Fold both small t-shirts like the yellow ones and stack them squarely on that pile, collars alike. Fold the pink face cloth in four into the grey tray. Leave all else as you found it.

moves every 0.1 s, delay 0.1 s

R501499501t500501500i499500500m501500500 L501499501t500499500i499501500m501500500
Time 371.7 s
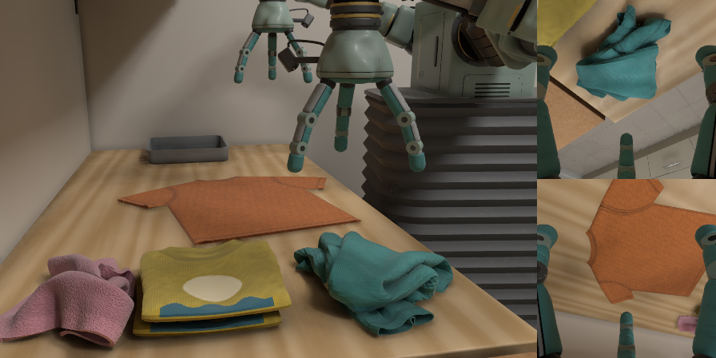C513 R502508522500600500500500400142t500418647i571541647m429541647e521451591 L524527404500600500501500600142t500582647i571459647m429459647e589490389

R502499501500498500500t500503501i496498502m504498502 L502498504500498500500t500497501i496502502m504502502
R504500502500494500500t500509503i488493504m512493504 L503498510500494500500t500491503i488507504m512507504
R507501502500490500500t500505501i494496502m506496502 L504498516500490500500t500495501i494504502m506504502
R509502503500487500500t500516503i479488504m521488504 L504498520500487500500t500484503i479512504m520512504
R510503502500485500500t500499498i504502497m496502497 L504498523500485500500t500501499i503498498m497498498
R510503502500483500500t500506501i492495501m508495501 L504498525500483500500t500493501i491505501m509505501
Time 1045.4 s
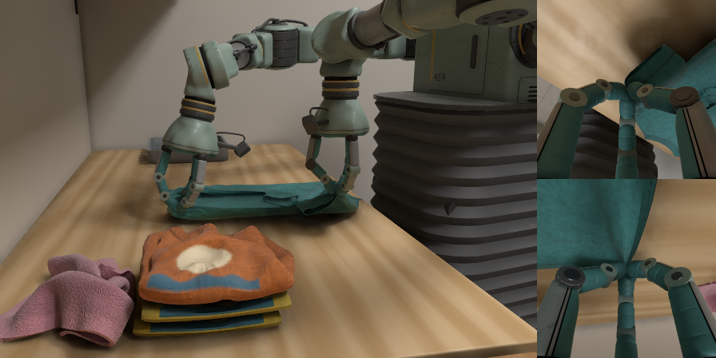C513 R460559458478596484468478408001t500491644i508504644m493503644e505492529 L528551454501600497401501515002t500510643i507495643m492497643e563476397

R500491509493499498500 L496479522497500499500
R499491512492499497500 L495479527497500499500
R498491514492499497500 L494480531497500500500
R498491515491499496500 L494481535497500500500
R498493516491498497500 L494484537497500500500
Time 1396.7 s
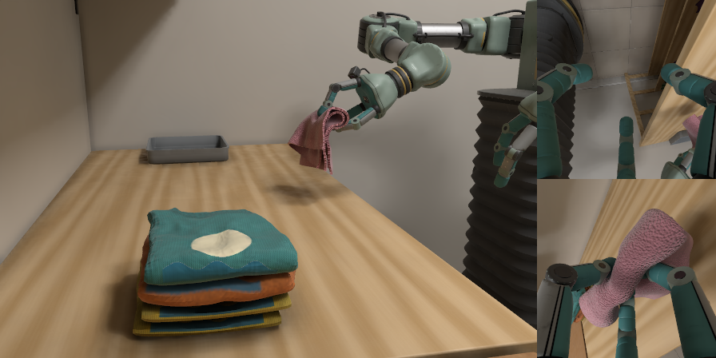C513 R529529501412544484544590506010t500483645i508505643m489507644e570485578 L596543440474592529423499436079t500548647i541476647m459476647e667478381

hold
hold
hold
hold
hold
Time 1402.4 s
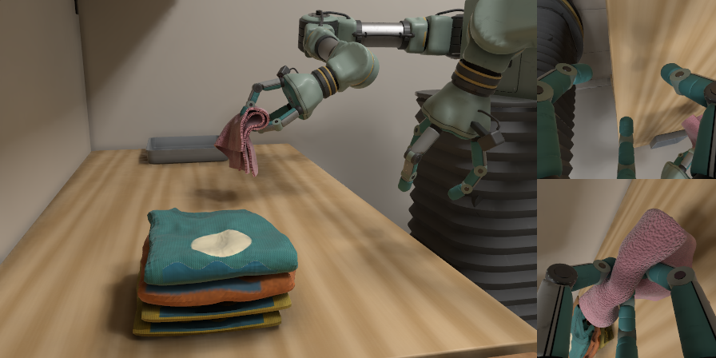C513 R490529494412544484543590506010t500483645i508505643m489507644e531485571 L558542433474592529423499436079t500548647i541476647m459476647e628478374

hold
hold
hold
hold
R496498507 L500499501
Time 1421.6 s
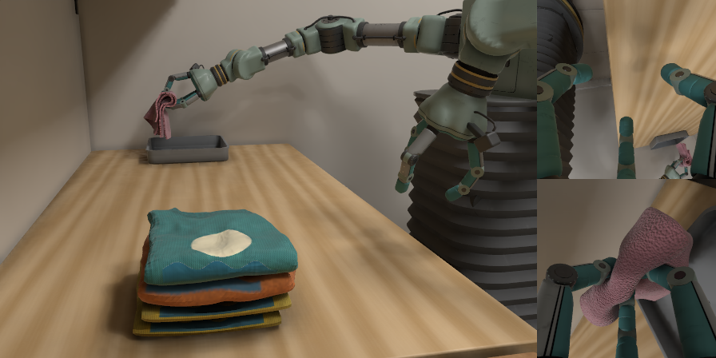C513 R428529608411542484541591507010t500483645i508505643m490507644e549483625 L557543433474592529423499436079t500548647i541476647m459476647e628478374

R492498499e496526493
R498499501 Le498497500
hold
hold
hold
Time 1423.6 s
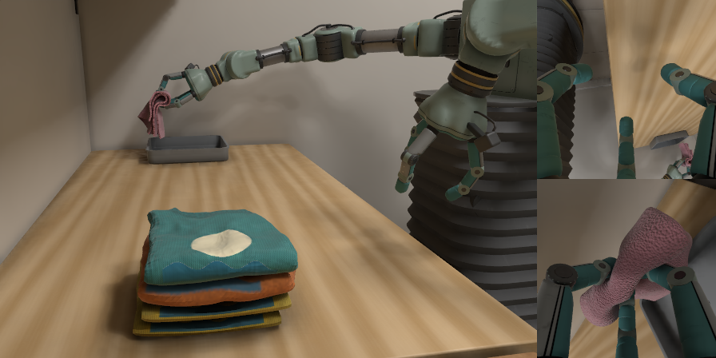C513 R425528607410541484540591507010t500483645i508505643m490507644e547490623 L557543433474592529423499436079t500548647i541476647m459476647e627478374

B529500500
B538500500
B539500500
B532500500
B519500500
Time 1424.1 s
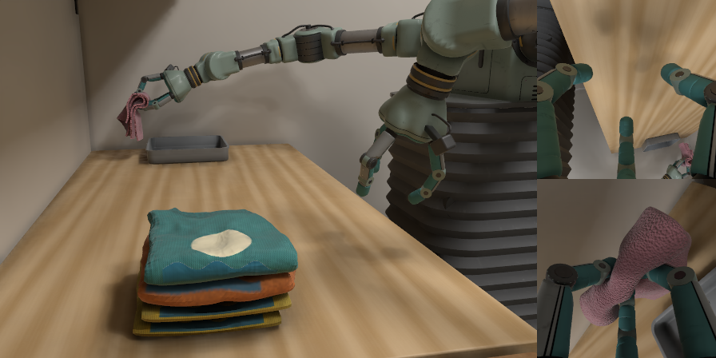C513 R408530604410542484541591507010t500483645i508505643m490507644e533490620 L540544430475592529423499436079t500548647i541476647m459476647e613477372

hold
hold
hold
R502501497
hold
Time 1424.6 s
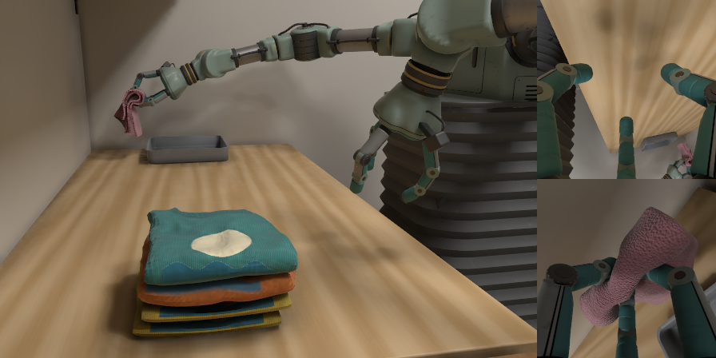C513 R408527605410540484540591507010t500483645i508505643m490507644e529489620 L540542430474592529423498436079t500548647i541476647m459476647e610478371

hold
hold
hold
hold
hold
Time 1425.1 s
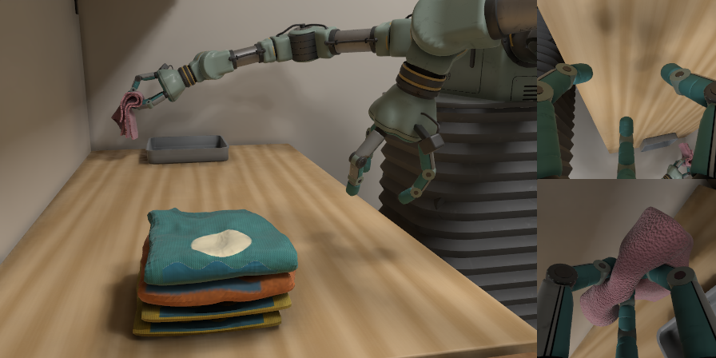C513 R407529604410541484540591507010t500483645i508505643m490507644e529490620 L539543430474592529423499436079t500548647i541476647m459476647e609478371

hold
hold
hold
hold
R503500500500500500500
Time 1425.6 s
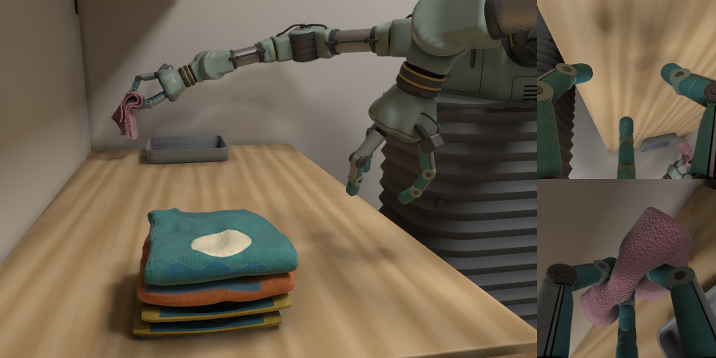C513 R407529604410541484540591507010t500483645i508505643m490507644e529490620 L538543430474592529423499436079t500548647i541476647m459476647e609478371

R503504500500500499500
R503507500
R502507499500500499500
R502507499500500499500
R503507499500500498500e497512496
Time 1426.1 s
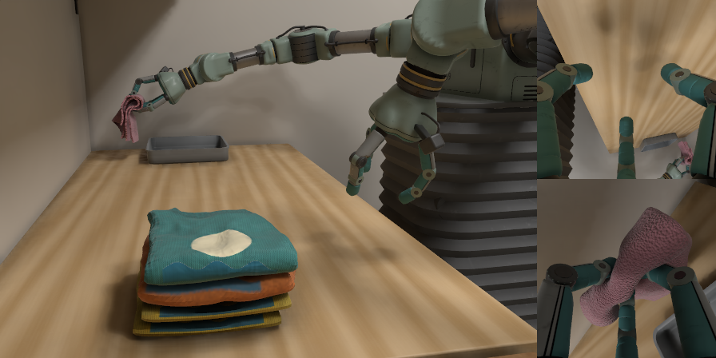C513 R407531604411542484541591507010t500483645i508505643m490507644e529491619 L538543430474592529423499436079t500548647i541476647m459476647e609478371

R504507499e499515498
R504507500501500498500e501515498
R504508500e501516498
R504508500500500498500e501516497
R504508500500500498500e499515496
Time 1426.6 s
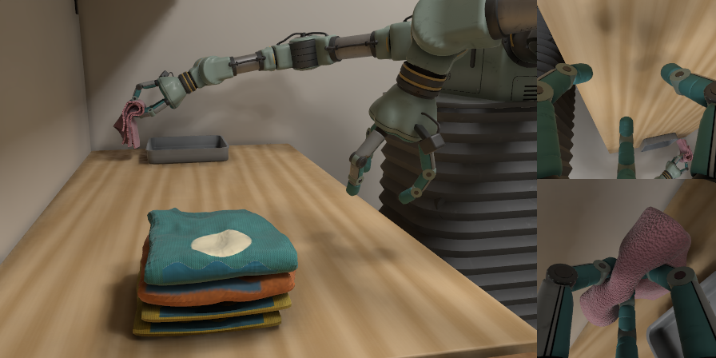C513 R407536604412545484544589508010t500483645i508505643m490507644e529497619 L538543430474592529423499436079t500548647i541476647m459476647e609478371

R504507501e500511497
R505507501e501507499
R506507501500500499500e499506499
R508506501
R511505501500500499500
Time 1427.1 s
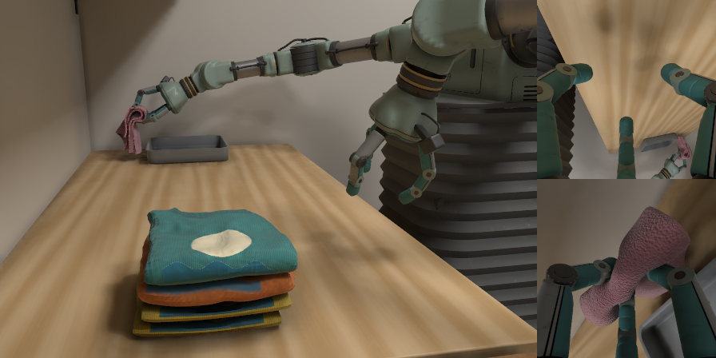C513 R409539605413547484546588508010t500483645i508505643m490507644e530500620 L538543430474592529423499436079t500548647i541476647m459476647e609478371

R514506502
R515506502500500499500
R516506502
R517505502
R517505502500500499500
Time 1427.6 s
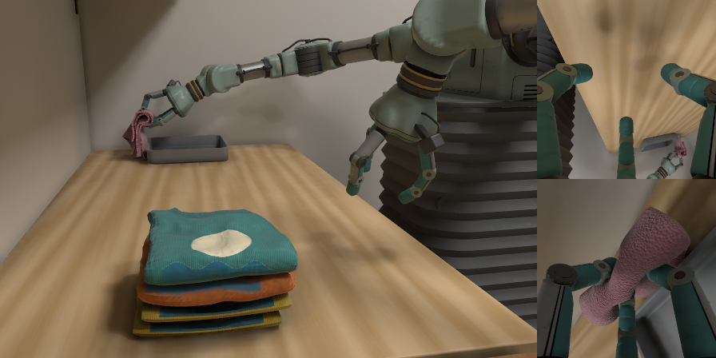C513 R414542605414548484547588508010t500483645i508505643m490507644e533500624 L538543430474592529423499436079t500548647i541476647m459476647e609477371

R516505502
R516505502
R515505502501500499500
R515505502
R515504502
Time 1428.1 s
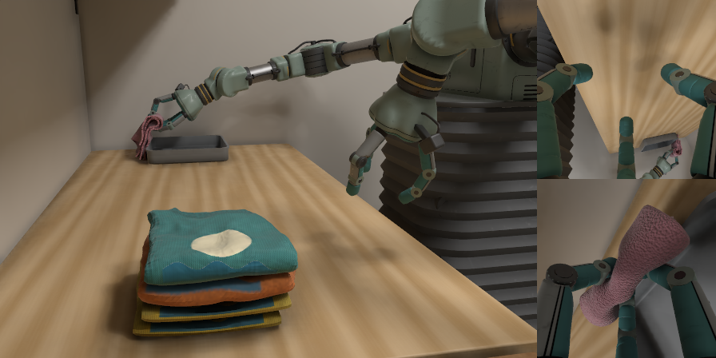C513 R420545606414549485548587508010t500483645i508505643m490507644e538501629 L538543430474592529423499436079t500548647i541476647m459476647e609477371

R515504502
R514504502
R514504502
R513504502500500499500
R513504501
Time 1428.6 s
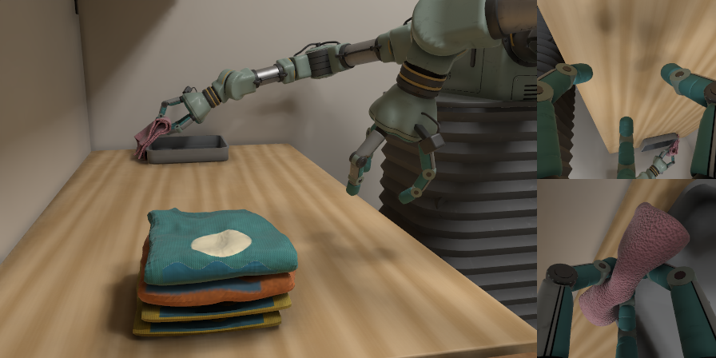C513 R425548607414549485549587508010t500483645i508505643m490507644e542502633 L538543430474592529423499436079t500548647i541476647m459476647e609477371

R512503502
R512503501500500499500
R511503502
R510503502500500499500
R510503502
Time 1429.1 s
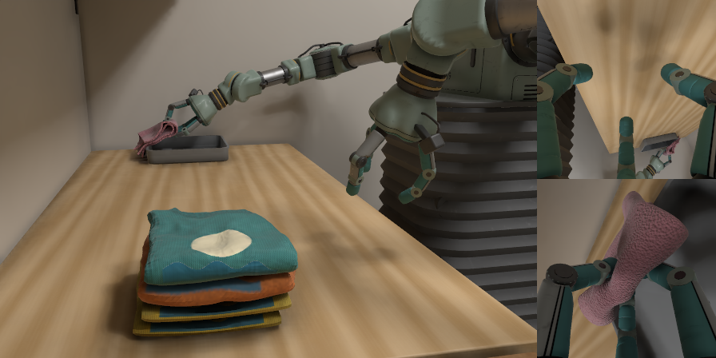C513 R430550608415551485550586508010t500484645i508505643m490507644e545503636 L538543430474592529423499436079t500548647i541476647m459476647e609477371

R509502501500499499500
R509502501501500499500
R509502501501500499500
R509502501500500499500
R508502501500500499500
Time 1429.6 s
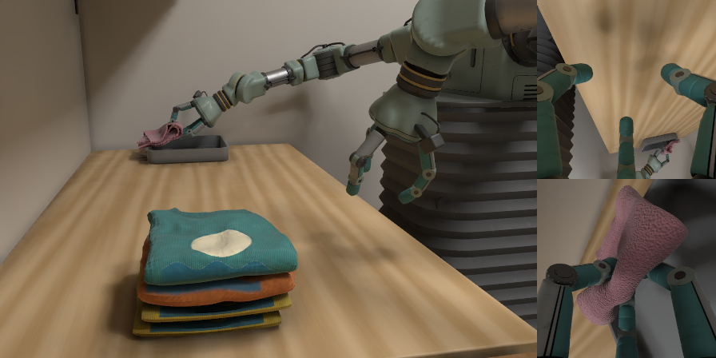C513 R433551609416552485551585509010t500484645i508505643m490507644e548503638 L538543430474592529423499436079t500548647i541476647m459476647e609477371

R507501501
R506501500
hold
R502499500
hold
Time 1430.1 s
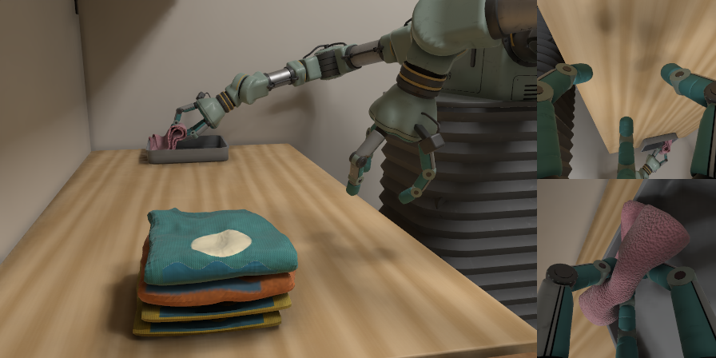C513 R435552609416553485552585509010t500484645i508505643m490507644e549503639 L538543430474592529423499436079t500548647i541476647m459476647e609477371

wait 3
R500498500
hold
hold
R501499500
hold
hold
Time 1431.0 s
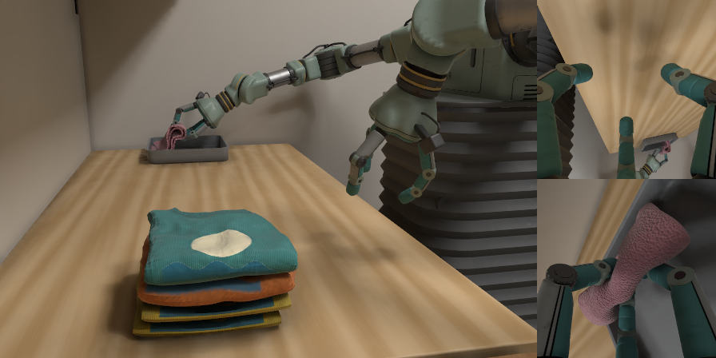C513 R435552609416553485552585509010t500484645i508505643m490507644e549503639 L538543430474592529423499436079t500548647i541476647m459476647e609477371

R503499500
R504500500500500499500
R506500501
R507501501
R508501502
R509501501500500499500
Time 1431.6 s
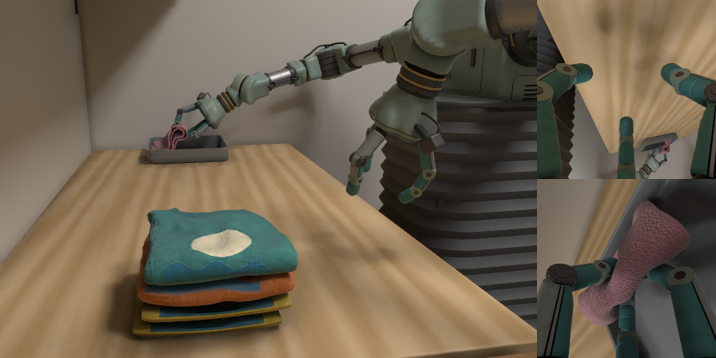C513 R436553609417553485553584509010t500484645i508505643m490507644e550503640 L538543430474592529423499436079t500548647i541476647m459476647e609477371

R508501501
R508501501500500499500
R508501501
R508500501501500499500
R508500501
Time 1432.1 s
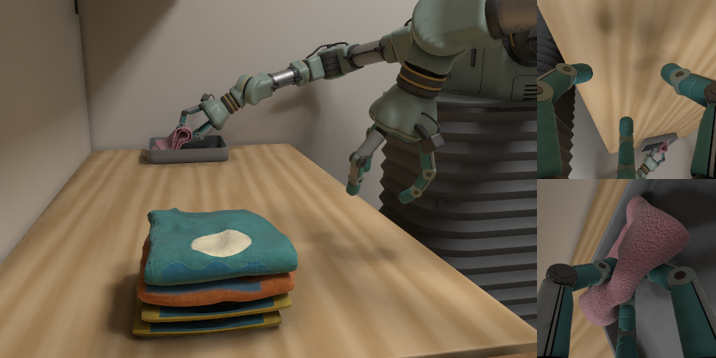C513 R439554610417554485554584509010t500484645i508505643m490507644e552503641 L538543430474592529423499436079t500548647i541476647m459476647e609477371

R508501501
R508502501500500499500
R508502501
R508501501500500498500
R508501502
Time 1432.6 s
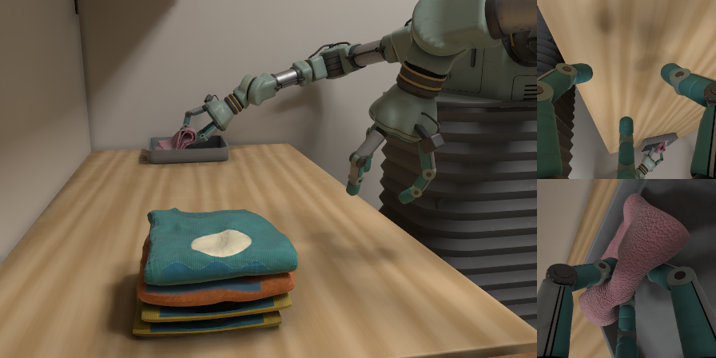C513 R442555610418556486555583509010t500484645i508505643m490507644e554503643 L538543430474592529423499436079t500548647i541476647m459476647e609477371

R508500501500500498500
R508501501501499498500
R508501501501499497500
R507501501501500497500
R507501501500500497500
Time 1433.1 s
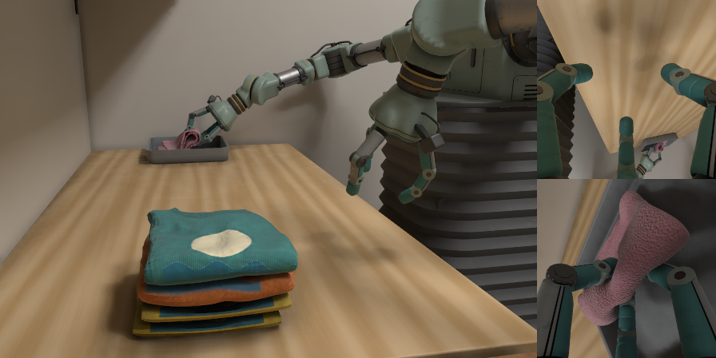C513 R445556611420558486557581510010t500484645i508505643m490507644e556502644 L538543430474592529423499436079t500548647i541476647m459476647e609477371

R507501501500500497500
R507501501501500497500
R507501501
R507501501501500498500
R506501501500500498500
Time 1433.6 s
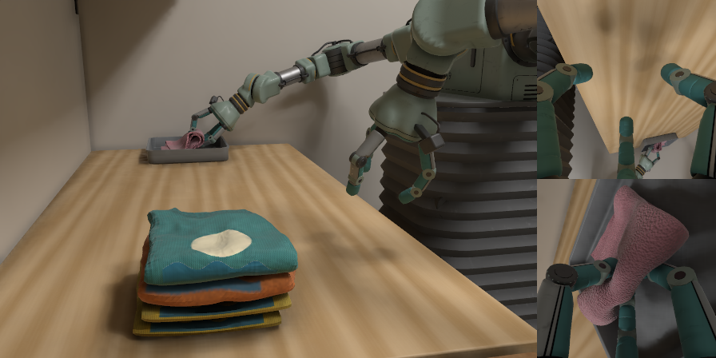C513 R448558611423562486561579510010t500484645i508505643m490507644e556501645 L538543430474592529423499436079t500548647i541476647m459476647e609477371

hold
R503499500500500499500
hold
hold
hold
Rt500513494m515490490
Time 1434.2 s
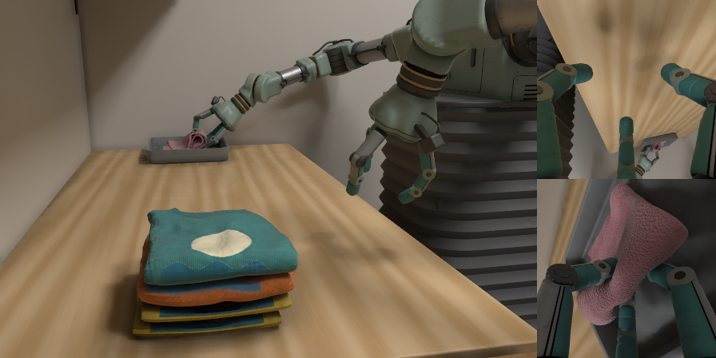C513 R449558612424563486562577511010t500484645i508506643m490507644e557500645 L538543430474592529423499436079t500548647i541476647m459476647e609477371

Rt500509496i492495495m509493494
Rt500499500i504502501m498500500
R501498500t500494502i511506503m491504502
R501498500500500499500t500492501i513506503m490504502
Rt500492501i514506502m489505502
Ri509504501
R501498499t500496500i504502500
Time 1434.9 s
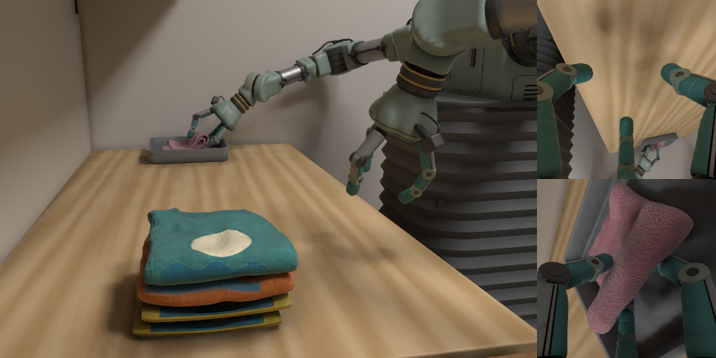C513 R449558612424564486563577510034t500475646i522513646m479512646e557500645 L538543430474592529423499436079t500548647i541476647m459476647e609477371

Rt500496500i503502500m497502500
Rt500497500
R501497500501500499500t500496500i503502500m497502500
hold
Rt500496500i503502500m496502500
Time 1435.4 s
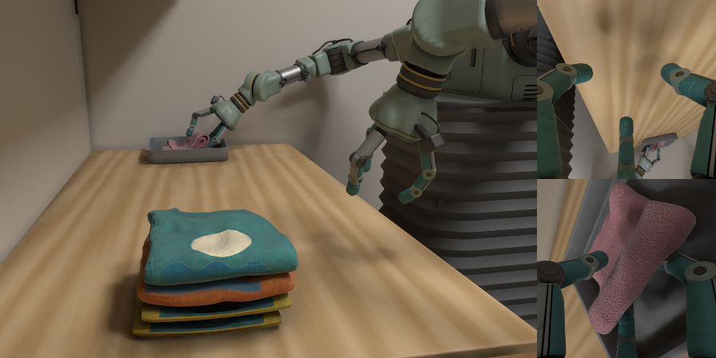C513 R449558612425565487564576511045t500469646i526515646m474515647e557500645 L538543430474592529423499436079t500548647i541476647m459476647e609477371

hold
Rt500496500i504502500m496502500
hold
R501498500500500499500
hold
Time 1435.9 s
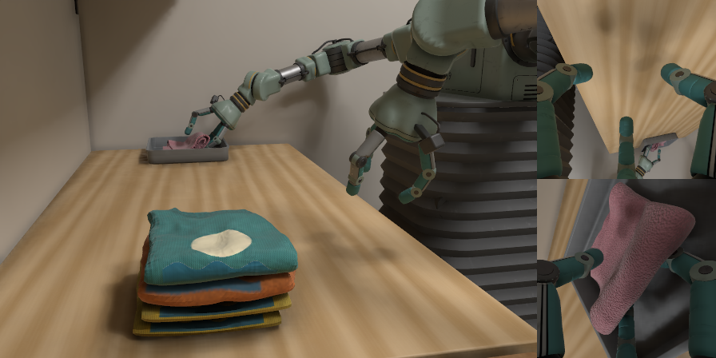C513 R449558612425565487564576511055t500464646i530518646m470518647e556500645 L538543430474592529423499436079t500548647i541476647m459476647e609477371

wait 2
Rt500499500i501500500m499500500
R502497500
R503496500
R504494500t500499500i501501500m498501500
R505493500500500499500
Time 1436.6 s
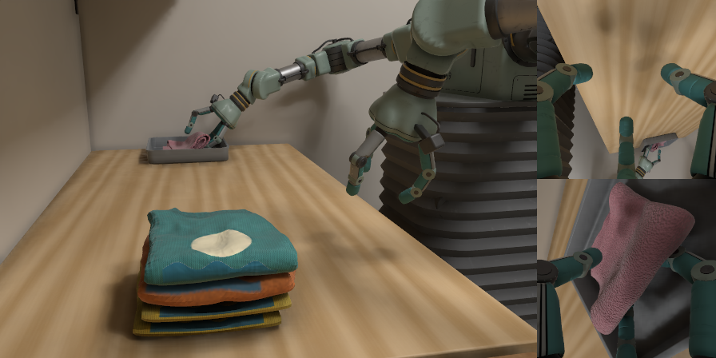C513 R449557612426566487565575511057t500463646i532518646m469518647e556499645 L538543430474592529423499436079t500548647i541476647m459476647e609477371

R506492500t500498500i502501500m498501500
R506492500500500499500
R506493501500500499500t500498500i502501500m498501500
R506493501i502501500
R506493501500500499500t500499500m498501500
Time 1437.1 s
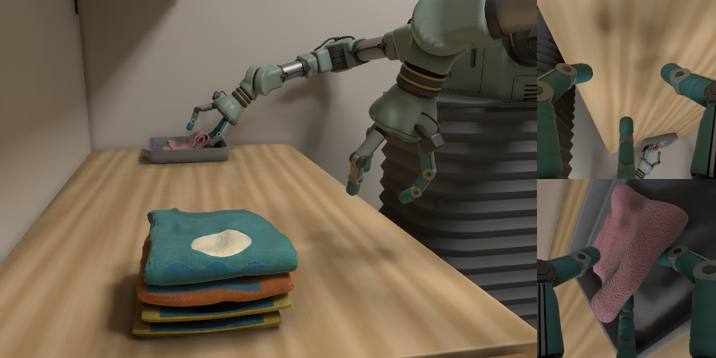C513 R451555612427567487566574511062t500461646i534520647m466520647e558498646 L538543430474592529423499436079t500548647i541476647m459476647e609477371

R506493501500500499500t500499500i502501500
R505493501t500499500
R504494501500500499500
hold
hold
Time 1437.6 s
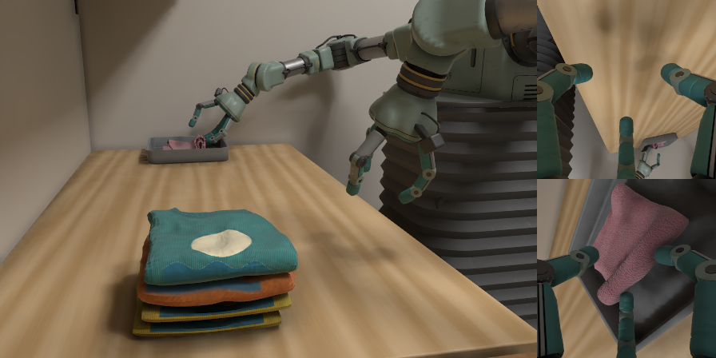C513 R453553613428568487567573511065t500459646i535521646m465520647e559497647 L538543430474592529423499436079t500548647i541476647m459476647e609477371

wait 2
R502498500
R504497500
R506496501501500500500
R507495501
R507494501
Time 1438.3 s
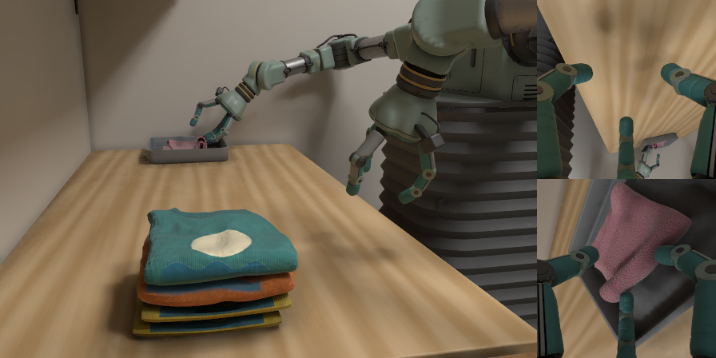C513 R454552613428568487567573511065t500459646i535521646m465520647e560496647 L538543430474592529423499436079t500548647i541476647m459476647e609477371

R507494501
R507495501
R507495501
R507495501
R507495501
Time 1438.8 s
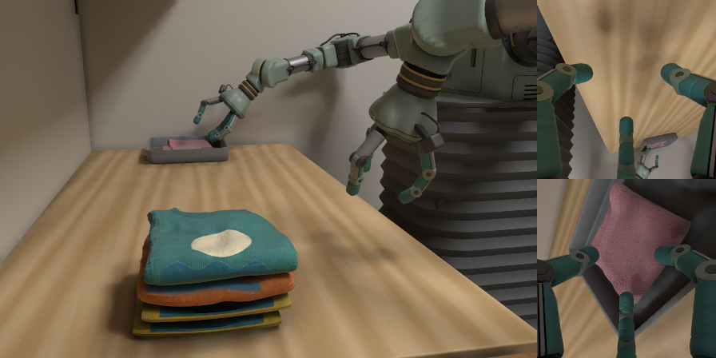C513 R457550613428568487567573512065t500459646i535521646m465520647e562495649 L538543430474592529423499436079t500548647i541476647m459476647e609477371

R507494501
R507494501500500499500
R507494501
R508495500
R508495500500500499500
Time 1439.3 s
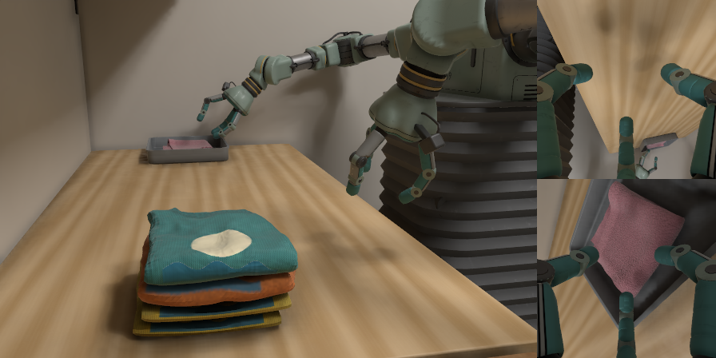C513 R459549614428569487568573512065t500459646i535521646m465520647e564494650 L538543430474592529423499436079t500548647i541476647m459476647e609477371

R507495500
R507495501
R507495500501500499500
R507495500
R507494500500500499500
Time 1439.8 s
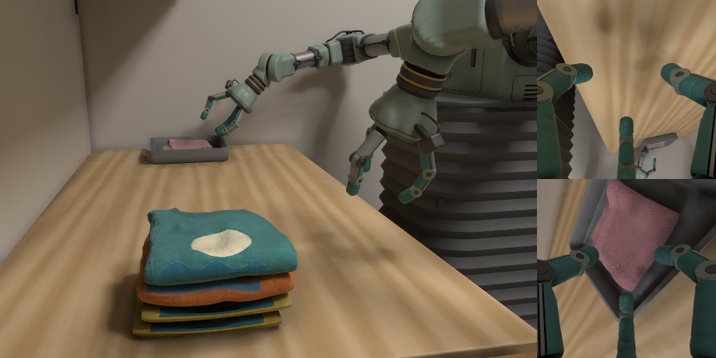C513 R462547614429570488569572512065t500459646i535521646m465520647e566493651 L538543430474592529423499436079t500548647i541476647m459476647e609477371

R507494501500500499500
R506495501500500499500
R504496500
hold
hold
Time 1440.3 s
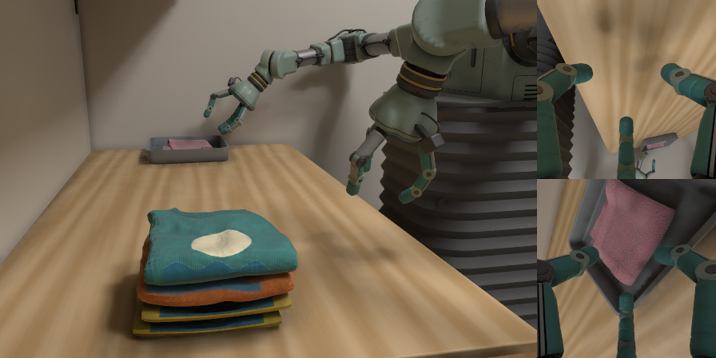C513 R464546614430571488570571512065t500459646i535521646m465520647e568492652 L538543430474592529423499436079t500548647i541476647m459476647e609477371

hold
R501494499500500499500t500498500i502501500m498501500
R502489497t500496500i503502500m496502500
R501483495500500498500t500496500
R501481494501500498500t500496500i503502500m497502500
R501478494501500497500t500496500i504502500m496502500
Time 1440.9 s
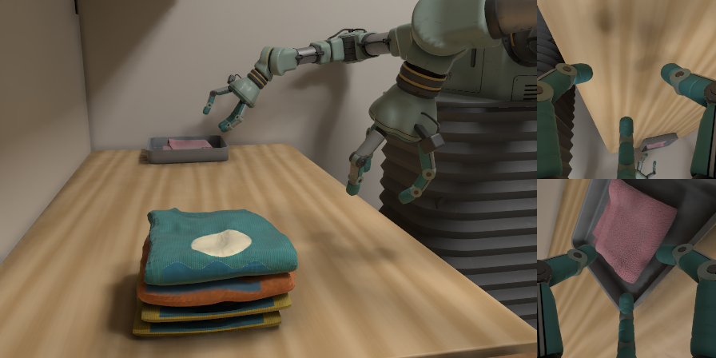C513 R464543613431572488570570512071t500456646i538522646m462522647e568492652 L538543430474592529423499436079t500548647i541476647m459476647e609477371

R501476494501500497500t500496500
R501473493500500496500t500495500i505503500m495503500
R501472493500500496500
R501472492500500496500t500494500i505503500m495503500
R501473493501500496500t500497500
